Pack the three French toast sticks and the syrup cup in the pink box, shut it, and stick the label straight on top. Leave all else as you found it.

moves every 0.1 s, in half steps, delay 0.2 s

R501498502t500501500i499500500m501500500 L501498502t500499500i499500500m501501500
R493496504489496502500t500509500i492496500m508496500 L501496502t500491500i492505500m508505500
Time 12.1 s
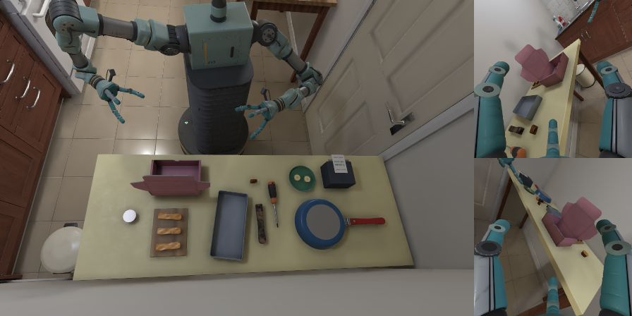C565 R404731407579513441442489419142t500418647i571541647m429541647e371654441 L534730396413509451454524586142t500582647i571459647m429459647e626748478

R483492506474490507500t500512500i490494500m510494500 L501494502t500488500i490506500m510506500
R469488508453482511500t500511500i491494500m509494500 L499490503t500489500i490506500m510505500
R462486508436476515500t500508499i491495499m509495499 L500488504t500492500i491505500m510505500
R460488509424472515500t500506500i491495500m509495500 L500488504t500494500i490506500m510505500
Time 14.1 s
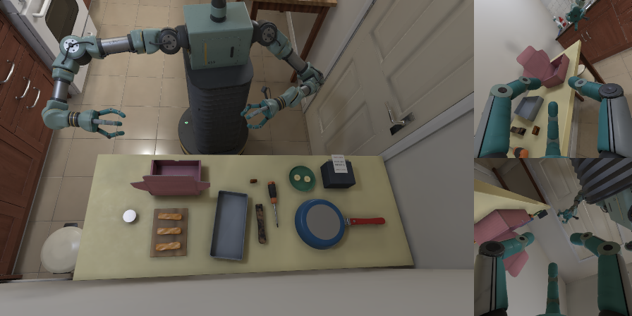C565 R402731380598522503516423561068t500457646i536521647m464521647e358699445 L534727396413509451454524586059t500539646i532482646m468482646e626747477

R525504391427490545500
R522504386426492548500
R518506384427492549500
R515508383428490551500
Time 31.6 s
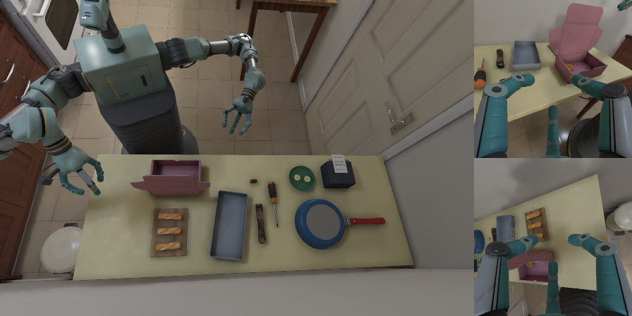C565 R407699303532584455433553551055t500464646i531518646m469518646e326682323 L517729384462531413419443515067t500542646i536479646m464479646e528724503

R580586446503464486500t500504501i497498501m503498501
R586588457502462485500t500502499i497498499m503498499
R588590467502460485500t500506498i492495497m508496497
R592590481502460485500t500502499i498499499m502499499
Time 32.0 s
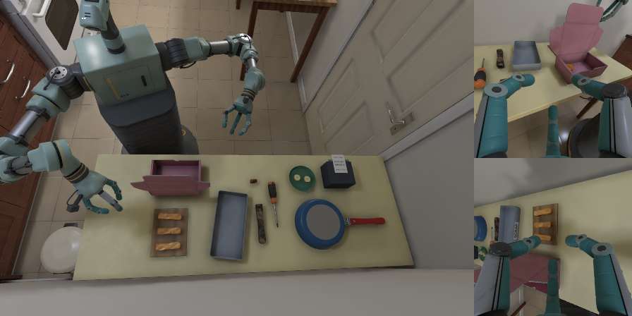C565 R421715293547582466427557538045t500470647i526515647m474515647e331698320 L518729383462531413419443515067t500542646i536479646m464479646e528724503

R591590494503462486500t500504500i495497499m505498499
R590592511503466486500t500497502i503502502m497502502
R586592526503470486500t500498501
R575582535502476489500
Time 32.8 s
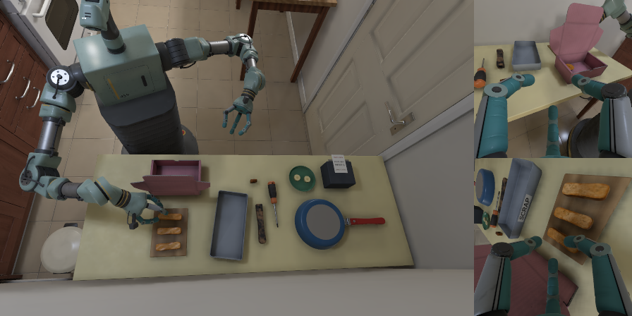C565 R451744297565575489426566512042t500471646i525514647m475515647e347723320 L518729384462531413419443515067t500542646i536479646m464479646e528724503

hold
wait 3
R497496499
hold
hold
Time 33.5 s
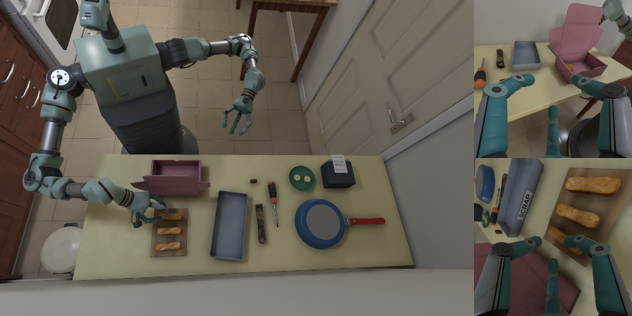C565 R451745297566574489427567512042t500471646i525514647m475515647e348723320 L518729384462531413419443515067t500542646i536479646m464479646e528724503

hold
R508518497500504500500e515520505
R518540495500506500500
R527556494500508500500
R527554494500508500500
R521546496
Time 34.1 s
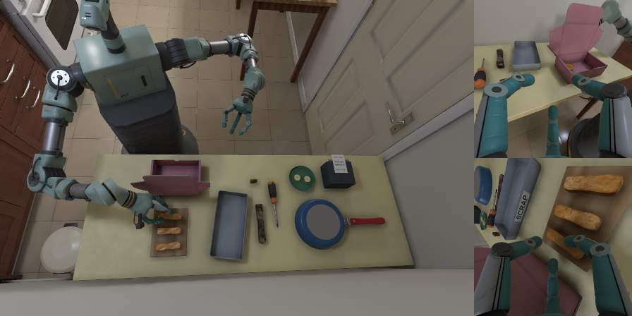C565 R454751296565575487427567514042t500471646i525514647m475515647e351727321 L518729384462531413419443515067t500542646i536479646m464479646e528724503

R515534497
R506518498
hold
R498500501
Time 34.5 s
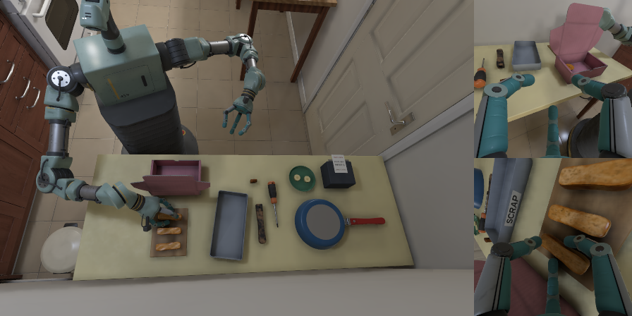C565 R458758295565575486427567516042t500471646i525514647m475515647e354731322 L518729384462531413419443515067t500542646i536479646m464479646e528724503

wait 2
Rt500505500i495497500m504497500
hold
Rt500505500i495497500m505497500
Rt500501500i497498499m503499499
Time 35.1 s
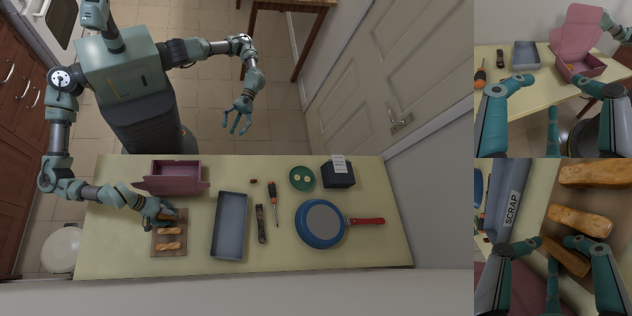C565 R458758295565575485427567516034t500475646i521512647m478512647e354731323 L518729384462531413419443515067t500542646i536479646m464479646e528724503

Rt500502500i496498499m503498499
Ri497499499m502499499
Rt500502499i497499499m503499499
Rt500501500i501500500m501500500
R496486500t500502499i498499499m502499499
R496464500t500501500m502499500
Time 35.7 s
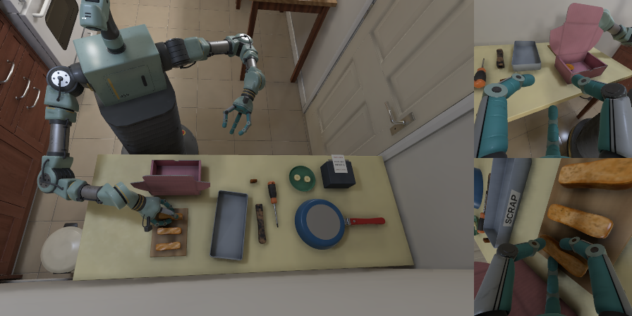C565 R458758296565575486427567516028t500478646i519511646m481511646e354732323 L518729384462531413419443515067t500542646i536479646m464479646e528724503

R484438494500504500500
R465416482500510500500
R441404471499518503500t500499501i502501501m499501501
R425398465500526504500
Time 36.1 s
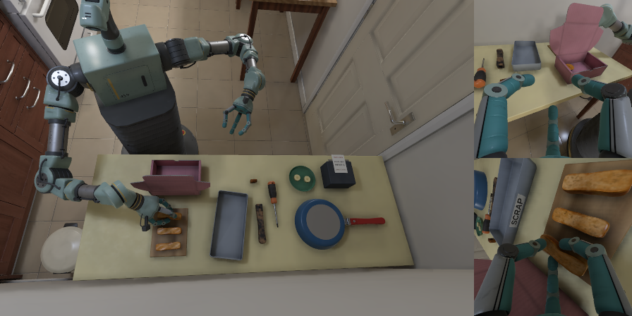C565 R456750294565575484427566518026t500479646i518510646m482510646e352726321 L518729384462531413419443515067t500542646i536479646m464479646e528724503

R418396465501536509500
R416396466502544511500
R418398469502550511500
R419404474500552512500i499500500
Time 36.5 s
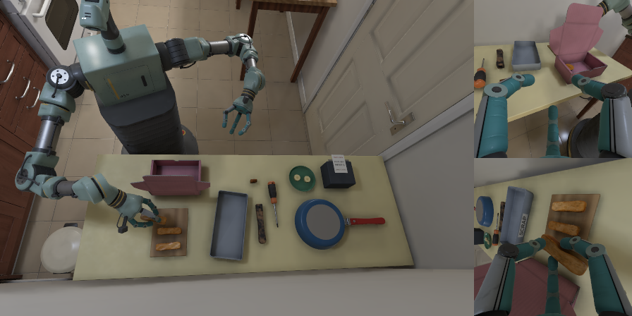C565 R442732287557577472430563533029t500478647i520511647m480511647e345713318 L517729384462531413419443515067t500542646i536479646m464479646e528724503

R423408476500554512500
R424412478501556513500
R427414478501556513500
R424414478501556513500e494396509
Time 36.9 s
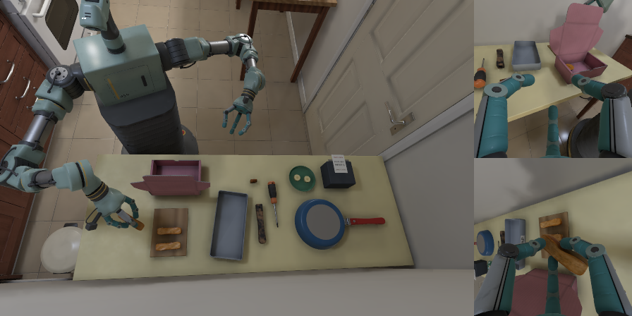C565 R426714282536581455442558558029t500478647i519511647m480511647e341697317 L517729384462531413419443515067t500542646i536479646m464479646e528724503

R423412476500554512500e492384517
R417406475500554512500e490378525
R423412476499548510500e492392529
R432422479500536507500
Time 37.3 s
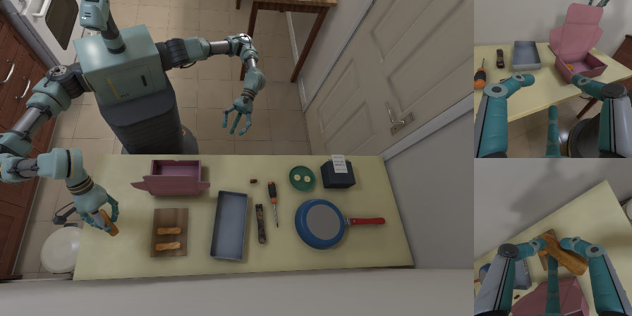C565 R414700278517583447458554573029t500478647i519511647m480511647e339677320 L518729384462531413419443515067t500542646i536479646m464479646e528724503

R453446485500522504500
R473470491502512503500
hold
hold
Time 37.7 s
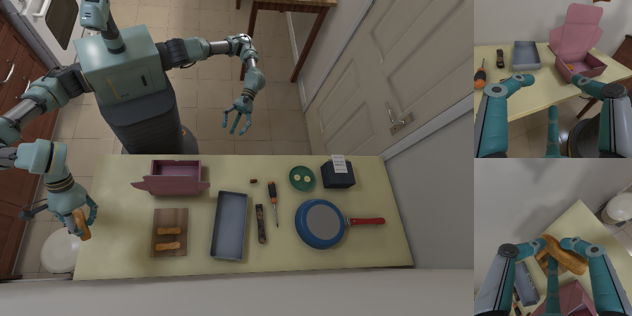C565 R404689275504584446470552580029t500478647i519511647m480511647e338666324 L517729384462531413419443515067t500542646i536479646m464479646e528724503

hold
hold
hold
B500501499
B499502499
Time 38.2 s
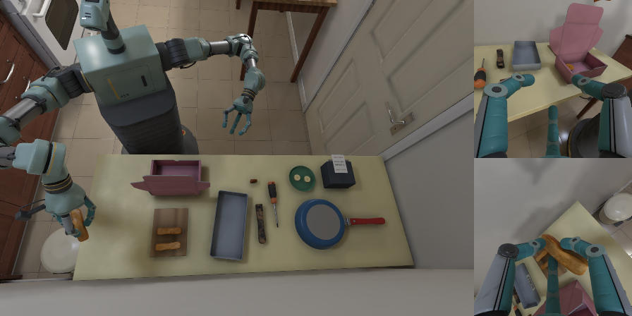C565 R404689274503584446470552580029t500478647i519511647m480511647e339665324 L518729384462531413419443515067t500542646i536479646m464479646e528724503

B499504498
B498505498
B498506497
B497507496
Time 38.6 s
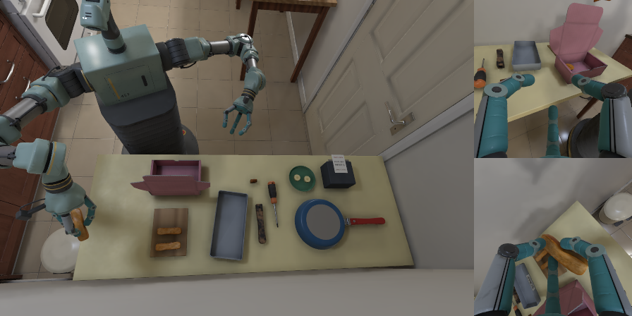C565 R404690276503584446470552580029t500478647i519511647m480511647e339665325 L518729384461531413419443515067t500542646i536479646m464479646e529724503

B497508496
B497509496
B497509495
B497510495
